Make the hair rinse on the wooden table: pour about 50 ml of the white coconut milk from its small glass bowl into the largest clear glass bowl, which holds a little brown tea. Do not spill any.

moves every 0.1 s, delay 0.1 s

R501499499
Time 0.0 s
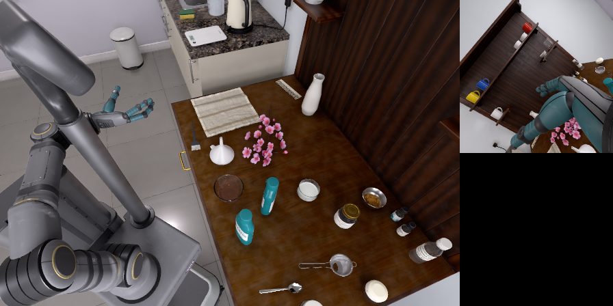C554 R438609375540487591591513462081t513490603i518589604m503590605e423614269

Rt500499500i500502500
Rt500493497i500508496m500505498
R501500498t500486493i500514492m500512493
Rt499484489i500519487m500517488
Rt500486489
Ri500510491m500510492
Rt500496495i500504495
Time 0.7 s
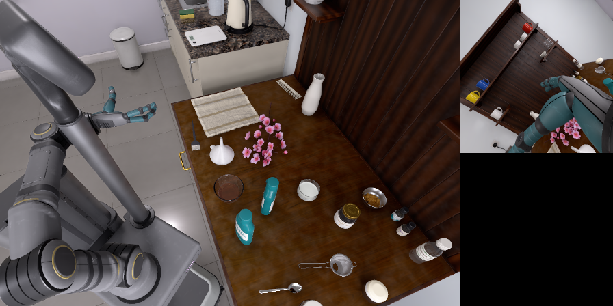C554 R438609374540487591591513461081t512472592i518607593m503606594e423614269

Rt500498498
hold
R497498499
R492497500499499500500
R482495501497498499500
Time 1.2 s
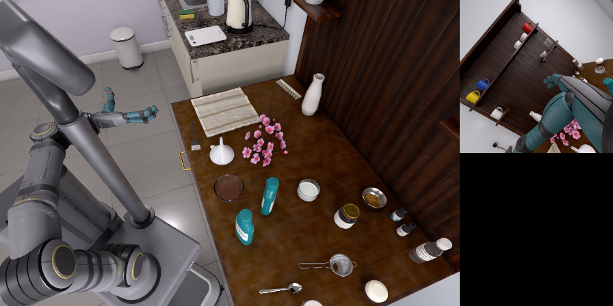C554 R437609375540488591591513461081t512469589i518610589m503610591e423614270

R473494501494497498500
R460492500491496498500
R449490498489495497500
R440489494486494497500
R436490487485494497500
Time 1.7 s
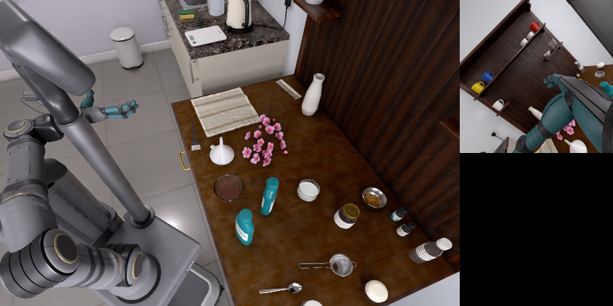C554 R420606375534498594594505466081t512469589i518610589m503610591e422613275

R437492478483496498500
R440493468482498498500
R452495464483500498500
R466496465486501499500
R478497468490502500500e490501497
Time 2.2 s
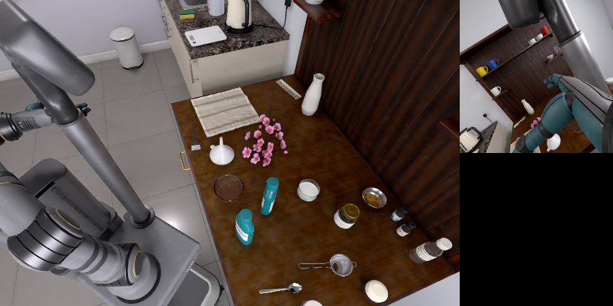C554 R396605363532520593595494469081t512469589i518610589m503610591e421612284

R483497470492502500500e482504484
R484498464491503500500e472508469
R483499453488505499500e463515457
R485499441486508500500e454525446
R490499433485510500500e447537441
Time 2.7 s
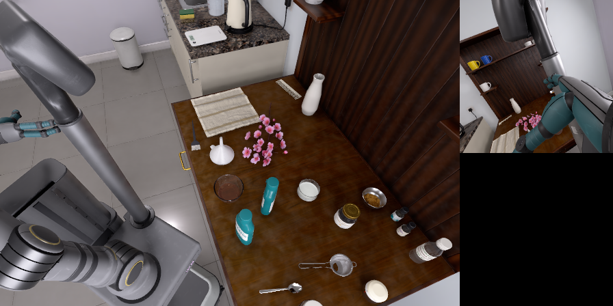C554 R390604346537534586593488464081t512469589i518610589m503610591e410616271

R496498431486512501500e442550445
R503497431487513501500e438561455
R511496432489514502500e436568472
R518496434490515501500e439568489
R526496439491516501500e455556499
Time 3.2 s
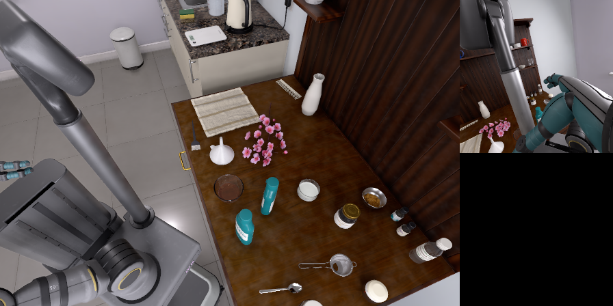C554 R393603318552549570585482450081t512469589i518610589m503610591e385640253

R537496448493517500500e476535498
R549497460495516500500e495517492
R561498475497515500500e505507487
R568500489498512499500e508503487
R570502502500509499500e508499490
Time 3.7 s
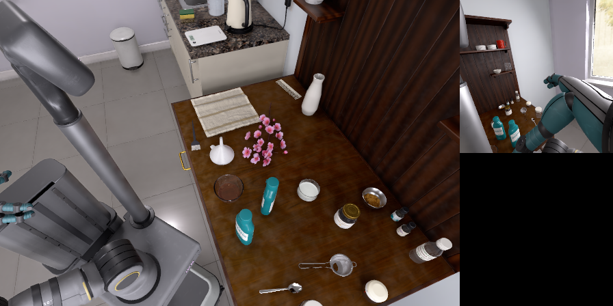C554 R413603302565553555573478435081t512469589i518610589m503610591e381649250

R571505510501506498500e508497492
R570506516502504498500
R570508519502502498500e512489494
R569509522503501498500e513486496
R568510524503500498500
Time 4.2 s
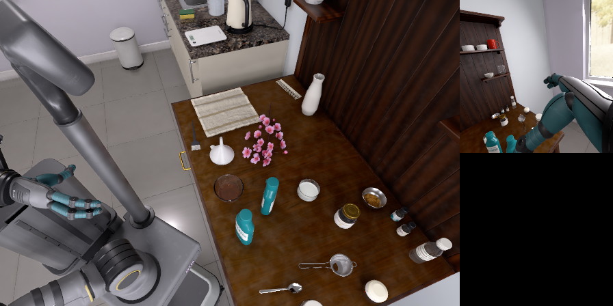C554 R441605308569551552569479430081t512469589i518610589m503610591e384647248

R567510525503499497500
R567510526503498497500
R567511526504497497500
R567512526504497498500
R567513526504497498500
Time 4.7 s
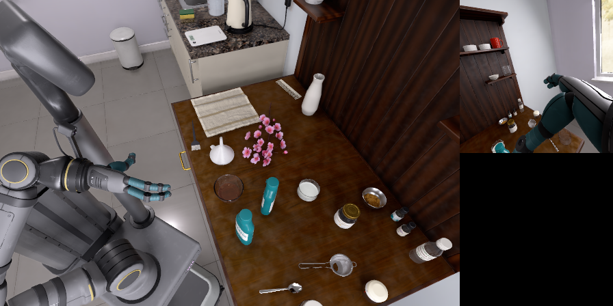C554 R468609319569546556570481431081t512469589i518610589m503610591e389639251

R567513526503496498500
R567513527503496497500
R566514527503496497500
R566514527503495497500
R566515527503495498500
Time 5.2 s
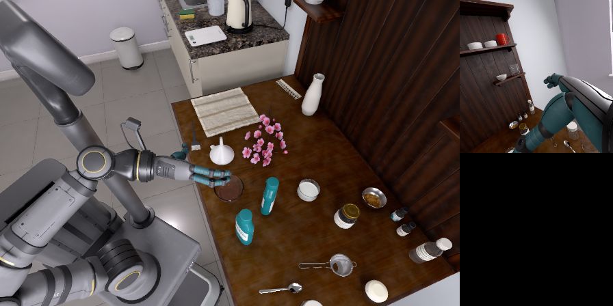C554 R495614330567541562572482433081t512469589i518610589m503610591e395626261

R566515527503494498500
R565515527504495498500
R564515526504494498500
R560515525503494498500
R552514522503495498500
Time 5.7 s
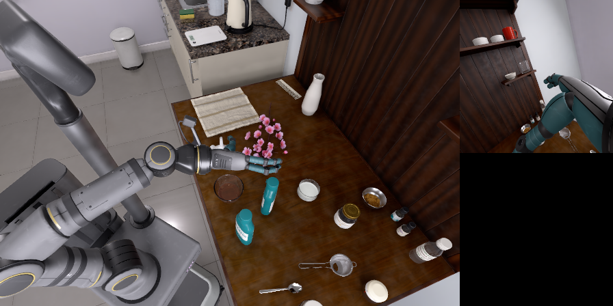C554 R521619340564536568576484437081t512469589i518610589m503610591e409615276

R542512518502496499500
R533510515502496499500
R524507510
R514504505
hold
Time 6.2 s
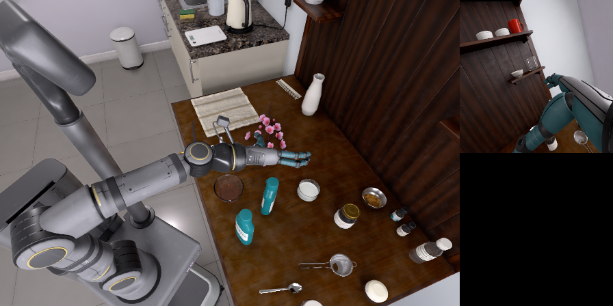C554 R535622346561534572579484441081t512469589i518610589m503610591e420612284

R501500500
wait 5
R500499498
hold
hold
hold
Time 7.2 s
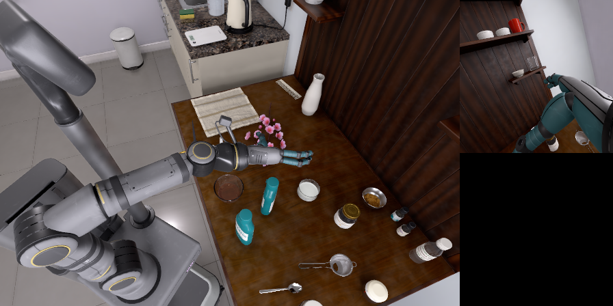C554 R535622347561534572579484441081t512469589i518610589m503610591e420612284

R501500498
R501501500
R503505504498499500500
R506511511494498501500
R510519519490496503500
R514527527486494504500
R517536534483492505500
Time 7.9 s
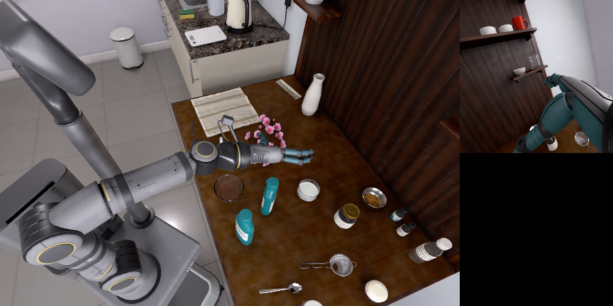C554 R537627351558540571581481444081t512469589i518610589m503610591e425611287

R519545539481489506500
R520553543480487507500e545506521
R520560544480485509500e552510518
R520564543481484510500e558515514
R518566540484482511500e562521509
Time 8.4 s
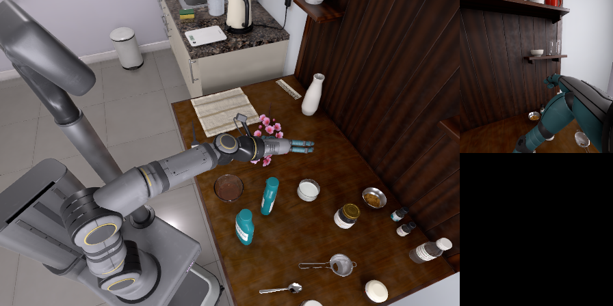C554 R544648368542564564591476465081t512469589i518610589m503610591e444614295

R517565537487481512500e563527504
R517561532491480512500e564534498
R519554525496481512500e562539493
R522546517500483511500e559545487
R526537507505485510500e554549482
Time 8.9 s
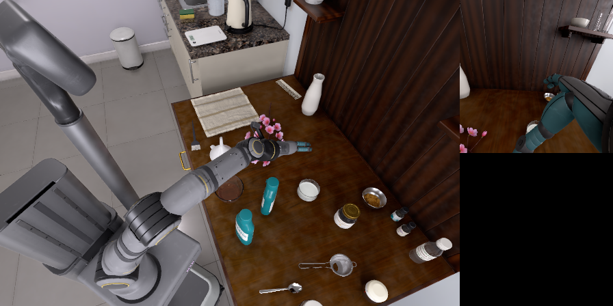C554 R550675383513579560599489494081t512469589i518610589m503610591e471628295

R531529497508487508500e548553477
R536523486511490507500e540554474
R540518476513494505500e533554473
R542516467514497504500
R542515460514500502500
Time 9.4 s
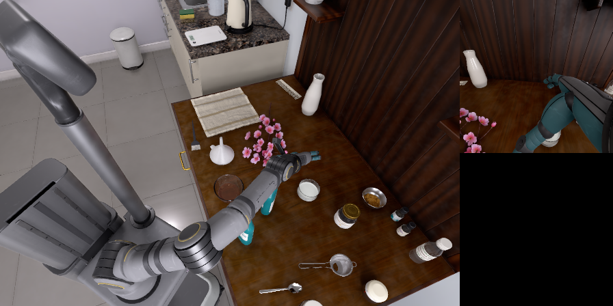C554 R563686381494571570600500509081t512469589i518610589m503610591e488650285

R540514456513501501500
R535514455511503500500
R530514458510503500500
R524512464508504500500
R517510472506503500500
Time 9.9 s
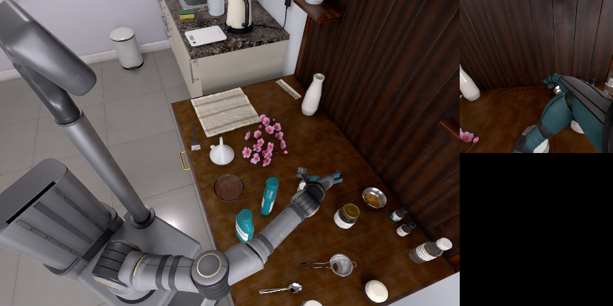C554 R579692364495558581600500507081t512469589i518610589m503610591e492667277

R511506481504502500500
R505503490502501500500
hold
hold
hold
